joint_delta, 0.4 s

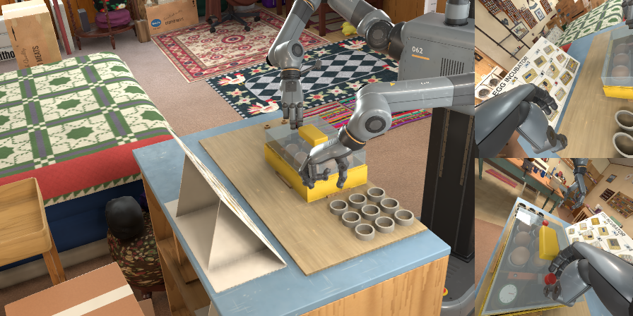R joints 29 121 -48 123 -42 31 133, 438 -283 919, -1 0 -100, 74 67 -1, 23, tips 17 27 123, 25 68 124, 6 64 125, -13 42 57. L joints 95 49 -85 77 113 -50 -14, 696 53 973, 0 0 -100, -56 83 0, 51, tips 17 -13 124, 27 -80 124, 6 -80 125, -13 -40 67. Torso joints 563. Base. Camera 1527 763 1704, -54 -67 -51, -75 66 -9

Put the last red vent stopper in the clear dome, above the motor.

R505506501501507505499509t500496500i500501500m500506500r500498509 L500500500500500500500499t500500500i500500500r500500500 B500500500
